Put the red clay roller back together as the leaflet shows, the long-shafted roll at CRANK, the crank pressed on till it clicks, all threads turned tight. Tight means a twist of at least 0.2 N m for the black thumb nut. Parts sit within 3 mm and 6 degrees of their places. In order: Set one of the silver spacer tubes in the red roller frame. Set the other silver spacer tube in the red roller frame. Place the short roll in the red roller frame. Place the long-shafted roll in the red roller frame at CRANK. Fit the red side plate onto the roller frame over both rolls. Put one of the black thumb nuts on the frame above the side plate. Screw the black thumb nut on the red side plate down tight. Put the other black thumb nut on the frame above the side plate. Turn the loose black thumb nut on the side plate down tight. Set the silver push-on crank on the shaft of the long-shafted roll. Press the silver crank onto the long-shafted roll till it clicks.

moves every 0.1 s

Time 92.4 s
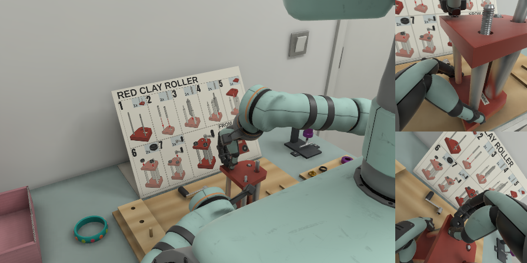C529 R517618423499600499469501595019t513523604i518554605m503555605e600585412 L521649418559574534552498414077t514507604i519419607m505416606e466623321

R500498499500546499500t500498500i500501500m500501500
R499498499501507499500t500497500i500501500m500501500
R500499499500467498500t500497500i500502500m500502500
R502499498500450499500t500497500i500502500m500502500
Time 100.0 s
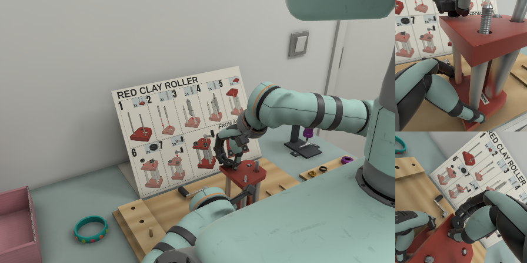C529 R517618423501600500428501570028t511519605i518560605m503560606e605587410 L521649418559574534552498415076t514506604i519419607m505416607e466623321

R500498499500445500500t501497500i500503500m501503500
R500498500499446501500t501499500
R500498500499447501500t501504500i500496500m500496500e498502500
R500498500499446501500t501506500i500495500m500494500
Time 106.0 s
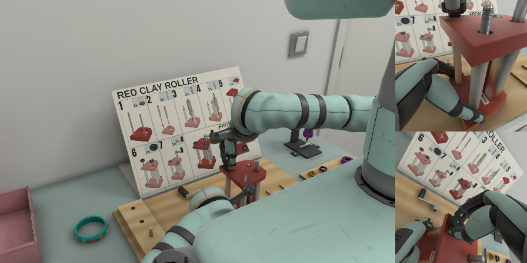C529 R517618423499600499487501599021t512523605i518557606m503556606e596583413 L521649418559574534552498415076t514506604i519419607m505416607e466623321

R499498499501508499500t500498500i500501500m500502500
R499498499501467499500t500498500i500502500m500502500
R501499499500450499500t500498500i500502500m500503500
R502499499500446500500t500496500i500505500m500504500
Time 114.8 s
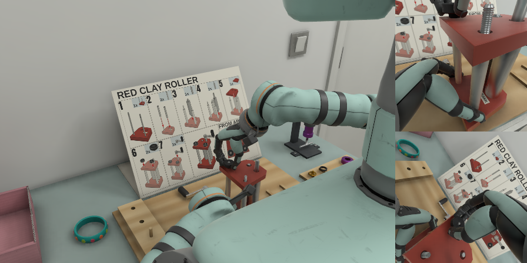C529 R517618423500600499433501574019t513523604i518554606m503556606e608583410 L521649418559573534551498414076t515506604i519418607m505416607e466623321

R500498500501554500500t501507499i500494499m500496499
R500498500501554499500t500502499i500498499m500499499
R500499500501546499500t500499500i500501500m500501500
R500499499501508499500t500498500i499502500m500501500
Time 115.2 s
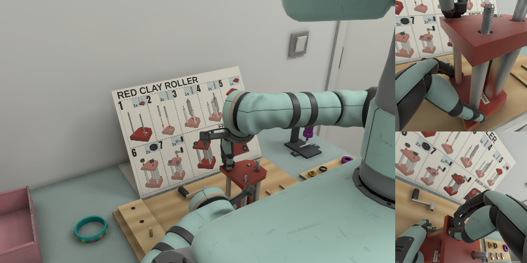C529 R516618423499600500494500600022t512522604i519555606m503558606e592580415 L521649418559573534551498414076t515506604i519418607m505416607e466623321

R501498499500468499500t501497500i499502500m500501500
R503498499500450499500t501497500i500503500m500502500
R502499499500445500500t500496500i500504500m500504500
R500499499500444500500t500498500i500503499m500503500e532503488
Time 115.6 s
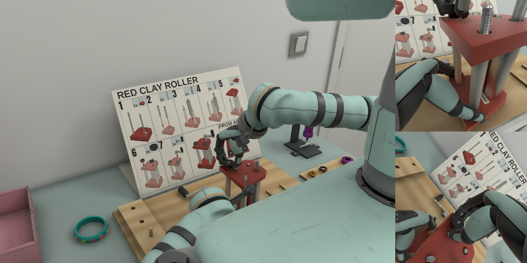C529 R517619423501600499428501570029t513519604i518559606m503561606e605584411 L521649418559574534552498414076t515506604i519418607m505416607e466623321

R499498499500445500500
R500498500500446501500i500501500
R500498501500446501500t500503500i500497500m500496499
R500498501499446501500t500505500i500496500m500494499e486504504
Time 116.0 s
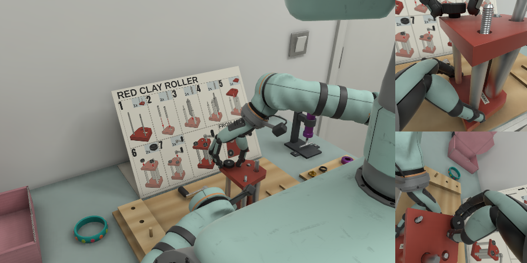C529 R517619423502600501400502495027t513519604i518558605m503560605e610583409 L521649418559574534552498414076t515506604i519418607m505416607e466623321

R499497500499449502500i500495500
R498497499499468502500t500504500i500499500m500495500
R498498499500489501500t500498500i500501500m500496500
Rm500496500
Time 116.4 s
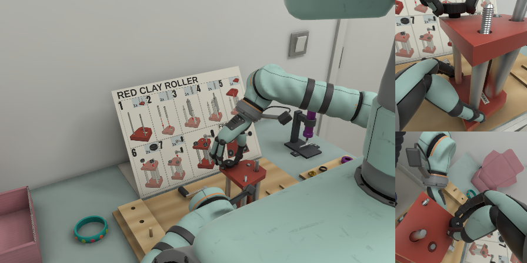C529 R517618423500600500410500457023t514521604i518557605m503555605e604584411 L521649418559574534552498414076t515506604i519418607m505416607e466623321

Rt499502500i500499500m501500500
R500499499500503500500t500507499i500495499m500500499
R500499500500519499500t500511498i499493499m500498499
R499499500500536499500
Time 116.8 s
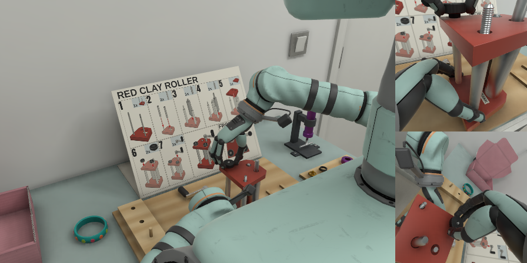C529 R517618423501600500403501477020t513522604i518554605m503555605e606584410 L521649418559574534552498414076t515506604i519418607m505416607e466623321

R499499500500544500500t501511497i499494498m500496499
R499499500500545501500t502514496i499492497m500495498e511498496
R499499500501545500500t503515496i499491497m500494498
R499498500501546500500t504516495m500493497
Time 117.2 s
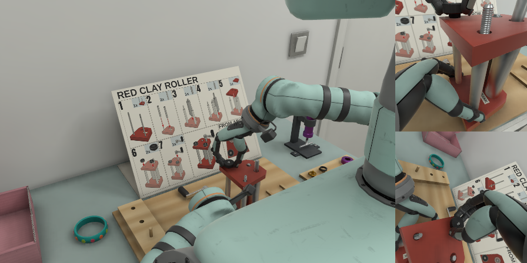C529 R517618423501600500410501544019t510523604i518554605m503556605e611582409 L521649418559574534551498414076t515505604i519418607m505415607e466623321

R499499500500546501500t505517495i499491497
R500498500500542501500t506517495
R500498500501526500500t508519494i499490497m501492497
R499498500501510500500t509520493i499488496
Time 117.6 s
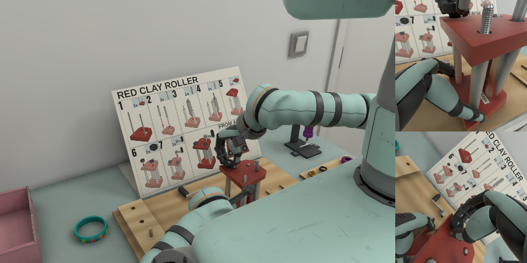C529 R517618423500600501441500581018t508523604i518554605m503554605e605582411 L521649418559574533551498414076t515505604i519418607m505415607e466623321

Rt510520493
R500498499t511521493
Rt508516495i499491497m500495498
Rt503505499i499497499m500498499
Rt500499500i500501500m500501500
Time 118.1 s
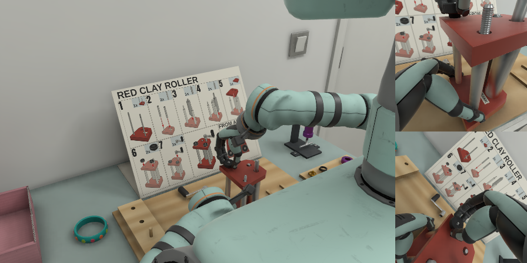C529 R517618424500600501442500581019t508522604i518554605m504555605e604582411 L521649418559574533551498414076t515505604i519418607m505415607e466623321

Rt500499500i500501500m500501500
Rt500498500i500502500m500502500
Rt501498500i500502500m500503500
Rt501495500i500505500m500505500
